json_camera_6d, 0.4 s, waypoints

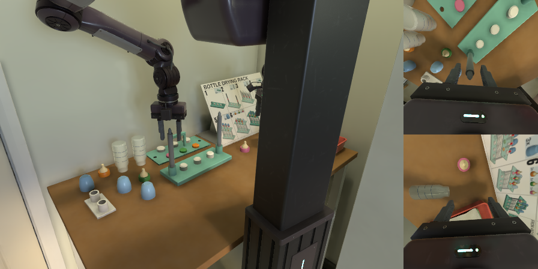R 269 -72 1151, -5 86 51, -37 -49 79, 81. L -108 7 915, 1 91 42, 99 4 -12, 47. Base. Camera 556, -1 -91 -41
{"right": {"position": [0.269, -0.072, 1.151], "rotation": [-0.927, 0.152, -0.344, -0.373, -0.490, 0.788], "gripper": 0.081}, "left": {"position": [-0.108, 0.007, 0.915], "rotation": [0.130, -0.415, 0.900, 0.991, 0.042, -0.124], "gripper": 0.047}, "base": [0.000, 0.000, 0.000]}

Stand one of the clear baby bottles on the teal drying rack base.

{"right": {"position": [0.279, -0.047, 1.136], "rotation": [-0.991, 0.000, -0.133, -0.101, -0.651, 0.752], "gripper": 0.081}, "left": {"position": [-0.109, -0.030, 0.899], "rotation": [0.130, -0.414, 0.901, 0.991, 0.042, -0.123], "gripper": 0.047}, "base": [0.000, 0.000, 0.000]}
